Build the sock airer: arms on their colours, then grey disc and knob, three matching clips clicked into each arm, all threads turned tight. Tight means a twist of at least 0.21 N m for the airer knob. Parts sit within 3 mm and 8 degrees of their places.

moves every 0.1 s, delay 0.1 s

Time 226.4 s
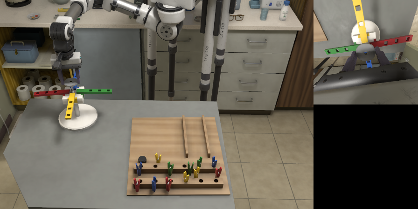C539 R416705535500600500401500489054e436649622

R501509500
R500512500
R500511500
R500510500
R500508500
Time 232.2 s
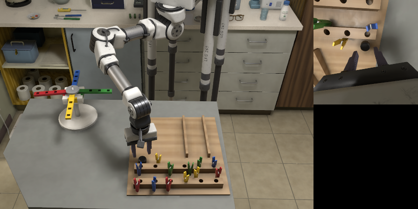C539 R489742469500600500403500474046e450665549

R501509496500511500500
R501514498500508500500
R501518499
R500516500
R500511500500499500481
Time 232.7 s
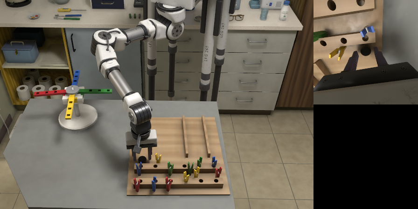C539 R490748468500600500401500489046e451668547

R500506500
R500504500
hold
hold
hold
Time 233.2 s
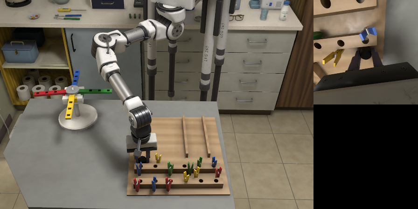C539 R490751468500600500401500489030e451670547

hold
R500500500500500500496
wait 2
R499491501
R496481504
R487472511500496500500
R478469520500491500500
R469469527500487500500
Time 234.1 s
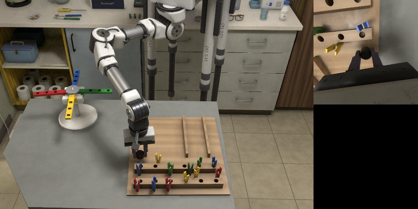C539 R486743471500600499401500485030e450666549

R465472532501485500500
R463475534501484500500
R462476533500485500500
R462476533500485499500
R463476534501485499500
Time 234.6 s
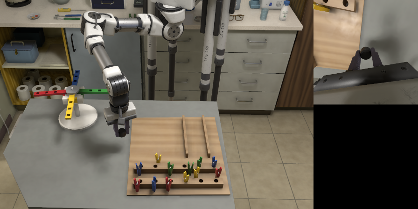C539 R468729487500600499408499460030e439658569

R463477534501485500500
R462477533500485500500
R462476533500485500500
R462476534500484500500
R463476533500484500500
